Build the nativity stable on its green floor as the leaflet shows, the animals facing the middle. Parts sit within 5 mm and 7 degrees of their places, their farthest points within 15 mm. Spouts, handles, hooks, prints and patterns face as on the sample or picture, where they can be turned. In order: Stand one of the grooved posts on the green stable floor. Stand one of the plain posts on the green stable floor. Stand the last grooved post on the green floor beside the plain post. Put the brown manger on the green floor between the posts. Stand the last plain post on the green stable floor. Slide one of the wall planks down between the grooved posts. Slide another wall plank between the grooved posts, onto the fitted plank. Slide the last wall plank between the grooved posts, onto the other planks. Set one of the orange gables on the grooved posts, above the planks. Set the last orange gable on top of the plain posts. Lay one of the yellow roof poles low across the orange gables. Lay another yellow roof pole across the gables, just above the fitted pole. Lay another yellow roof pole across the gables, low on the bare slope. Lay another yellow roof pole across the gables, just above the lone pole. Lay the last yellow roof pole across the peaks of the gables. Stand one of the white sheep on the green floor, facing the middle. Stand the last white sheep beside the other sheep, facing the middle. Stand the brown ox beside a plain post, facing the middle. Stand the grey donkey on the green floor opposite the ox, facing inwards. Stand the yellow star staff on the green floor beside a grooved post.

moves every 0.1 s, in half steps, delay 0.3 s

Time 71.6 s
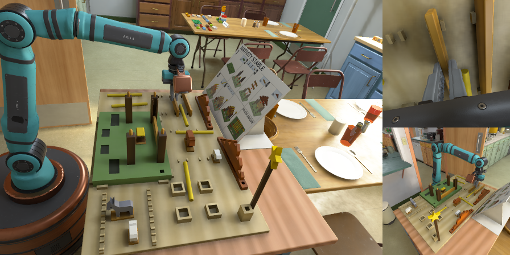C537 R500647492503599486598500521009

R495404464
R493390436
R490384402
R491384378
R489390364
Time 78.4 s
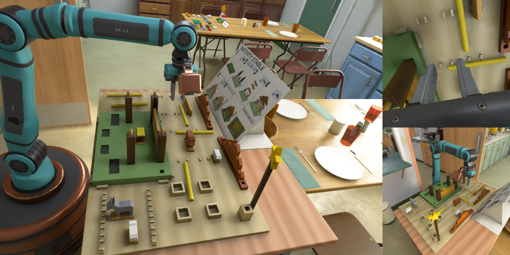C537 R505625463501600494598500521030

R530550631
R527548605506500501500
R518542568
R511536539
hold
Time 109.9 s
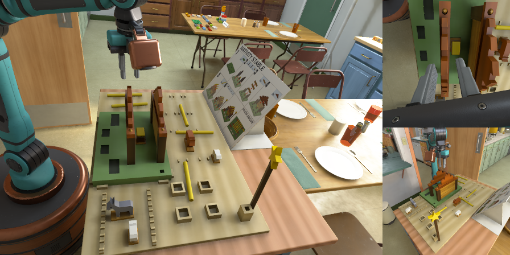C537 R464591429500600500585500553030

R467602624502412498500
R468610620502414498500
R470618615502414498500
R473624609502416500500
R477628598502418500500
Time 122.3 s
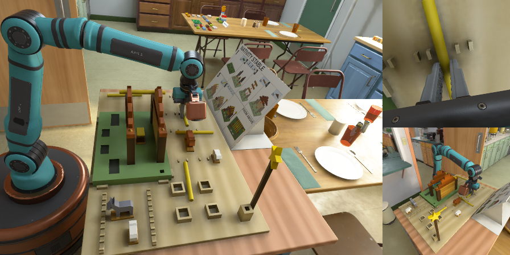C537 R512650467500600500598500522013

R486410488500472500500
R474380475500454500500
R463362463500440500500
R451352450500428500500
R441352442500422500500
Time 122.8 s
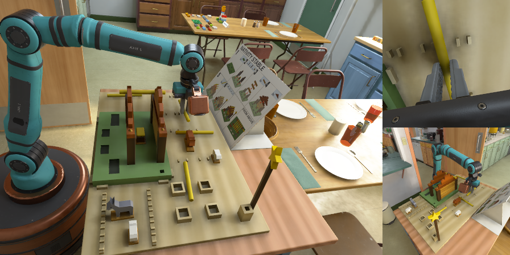C537 R510637465500600500593500536013

R432360435500418500500
R427366427500414500500
R421376422500412500500
R417386415500410500500
R415398409500408498500
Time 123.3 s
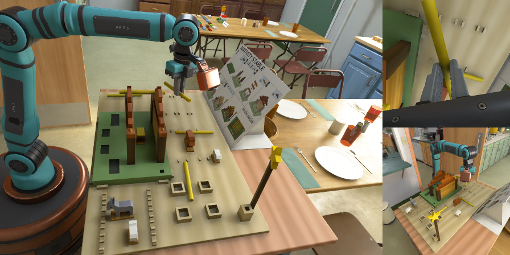C537 R501613455500600500568500574013

R416414405500406500500
R420434406500408500500
R429458413498416500500
R443486427498430500500
R458508445498446500500
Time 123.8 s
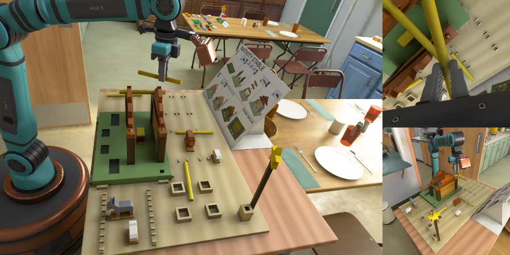C537 R484594436500600501508499600013

R475524465500466500500
R487528482
R493520493500492500500
hold
hold
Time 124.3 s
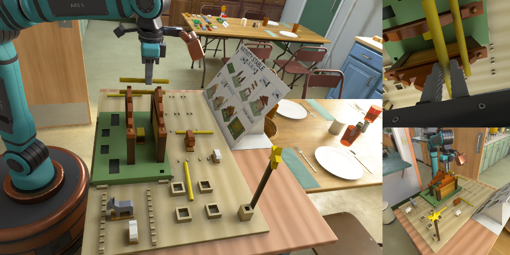C537 R478596427500600500479500598013

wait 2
R498502502
R498508502
R498512502
R498516502
R498518502
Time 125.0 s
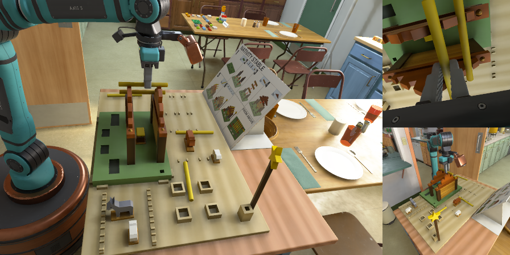C537 R478597427500600500478500598013

R498520502
R498518500
R498516500
hold
hold
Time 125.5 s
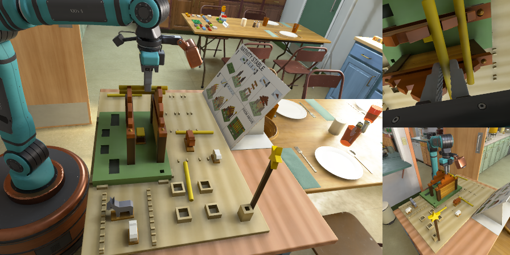C537 R478601428500600500478500598013

hold
R498500500500500500517
hold
hold
hold
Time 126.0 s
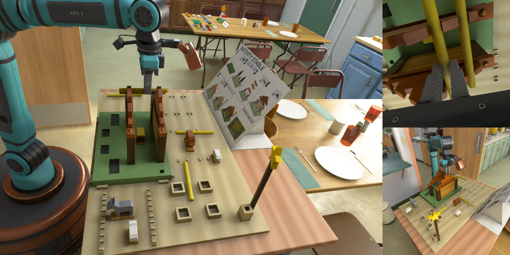C537 R478602427500600500478500598025

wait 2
R498486502
R498472500
R497454496500498500500
R496444486502494500500
R501444462504480499500
R505454435506466499500
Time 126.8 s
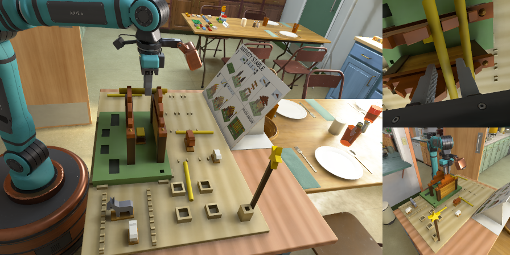C537 R478601427500600500478500598030

R523472402510446499500
R540494379512430498500
R561516370516420498500
R573534371516414498500
R584550381517412494500
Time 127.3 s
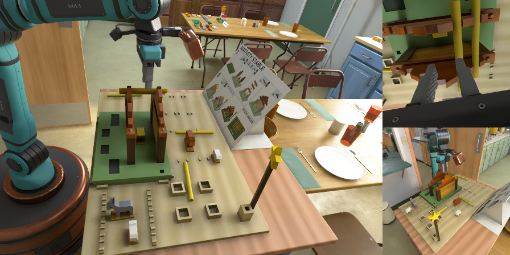C537 R479592417500600504461497592030

R592566390517412492500
R596582406517412490500
R598596418517414490500
R596614434516418488500
R590628447516422486500
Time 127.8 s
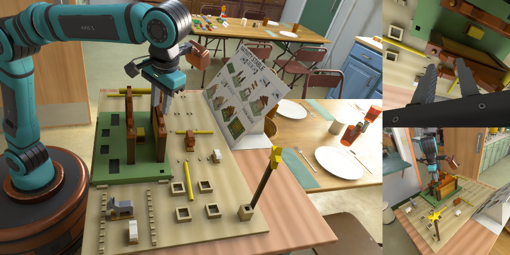C537 R496602392498599515415490551030

R578640463516430486500
R564644479514438486500
R546636494511452488500
R529620504507464491500
R513590508
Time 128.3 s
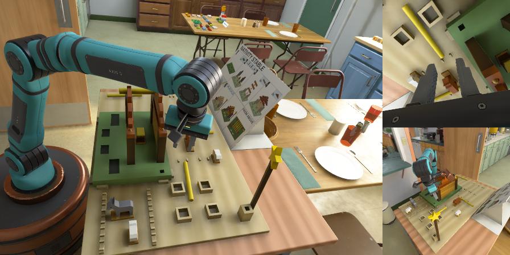C537 R512623382497597524400495507030

R504560512502488498500
R499534508
hold
hold
hold
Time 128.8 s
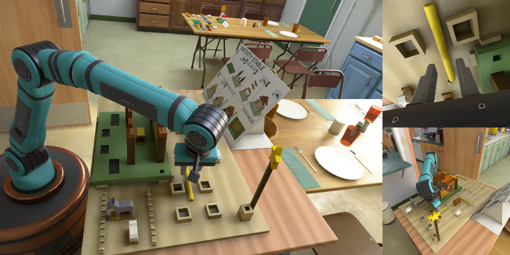C537 R516643382496596527401499487030

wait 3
R499496504
hold
hold
R499506508500500498500
R497518510
R498526512
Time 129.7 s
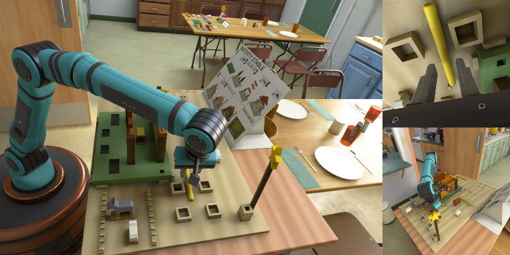C537 R517644383495596527401499486030

R496528513
R497520508
hold
hold
R498500502
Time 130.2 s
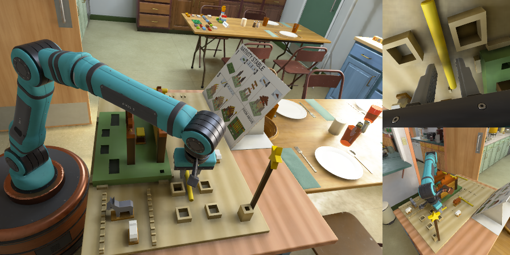C537 R517648384496596527401500486030

hold
hold
R498498502500500500470
hold
hold
hold
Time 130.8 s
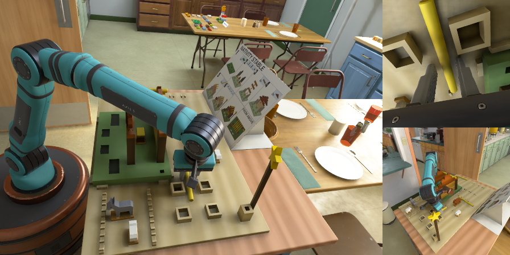C537 R517650385496596527401500486030

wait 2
R496486503
R498470502500502500500
R499442504498510500500
R499416506496522501500
R493386511494540501500
R484366512492556501500
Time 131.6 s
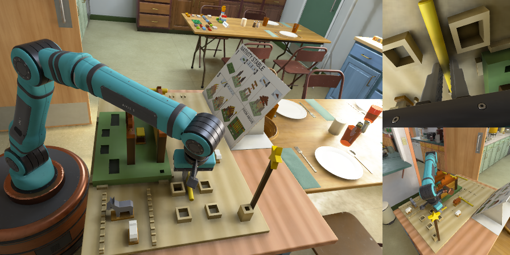C537 R516648385496596527401500487013

R468358515490570501500
R452360515490580501500
R434368519492586501500
R424378521494588499500
R413390524497590496500
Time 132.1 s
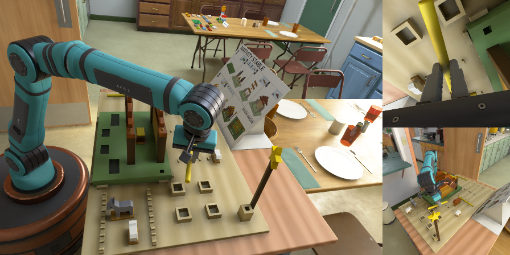C537 R514626386503597523401499517013

R407402529499590496500
R402418536501590494500
R403434542501590494500
R410454547503584492500
R422474549505576491500
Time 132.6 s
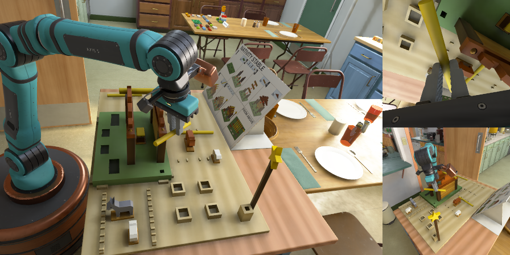C537 R500605390515598516427500568013

R444496546505560493500
R463512541505546495500
R482522529504528497500
R494524517502516498500
R499516508
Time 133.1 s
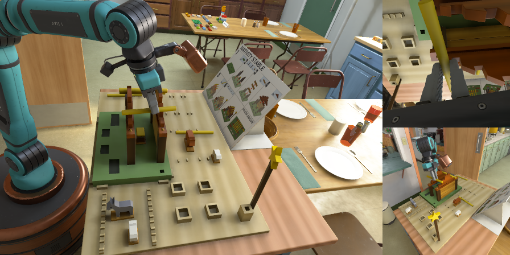C537 R485599399526596507472500596013

hold
hold
hold
R496502503
R496508501
